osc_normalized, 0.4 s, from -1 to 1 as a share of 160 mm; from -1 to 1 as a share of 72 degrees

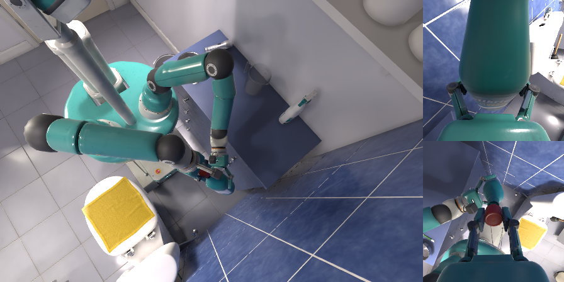R 491 97 324, 34 23 -91, 48 -88 -5, 34. L 564 129 154, 77 -58 -27, -64 -66 -40, 82. Camera 541 18 1028, -16 23 -96, 62 78 8

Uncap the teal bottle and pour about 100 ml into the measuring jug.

[-0.021, -0.017, 0.057, 0.000, 0.000, 0.000, 1.00, 0.000, 0.000, 0.000, 0.000, 0.000, 0.000, -0.52]
